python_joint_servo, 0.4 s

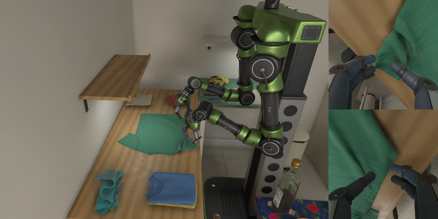R joints -7 -16 129 16 -76 157, 401 -153 58, 0 0 -100, -86 -52 0, 27, tips 0 -23 145, 12 22 146, -12 21 146. L joints -21 -21 133 14 -74 159, 349 93 55, 0 0 -100, 74 -67 0, 27, tips 0 23 146, 12 -22 147, -12 -22 147. Torso joints 610. Base. Camera 395 1179 891, 8 -86 -51, -100 -9 -1
right.servo_j([-0.120, -0.284, 2.258, 0.277, -1.328, 2.742])
right.gripper.move(0.027)
right.move_thumb(0.000, -0.023, 0.145)
right.move_index(0.012, 0.022, 0.146)
right.move_middle(-0.012, 0.021, 0.146)
left.servo_j([-0.358, -0.373, 2.317, 0.248, -1.294, 2.777])
left.gripper.move(0.027)
left.move_thumb(0.000, 0.023, 0.146)
left.move_index(0.012, -0.022, 0.147)
left.move_middle(-0.012, -0.022, 0.147)
torso.move(0.610)
base.move(0.000, 0.000, 0.000)

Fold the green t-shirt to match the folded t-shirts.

right.servo_j([-0.212, -0.338, 2.197, 0.096, -1.168, 3.001])
right.gripper.move(0.028)
right.move_index(0.012, 0.022, 0.147)
right.move_middle(-0.012, 0.022, 0.147)
left.servo_j([-0.321, -0.427, 2.256, 0.291, -1.185, 2.698])
left.gripper.move(0.028)
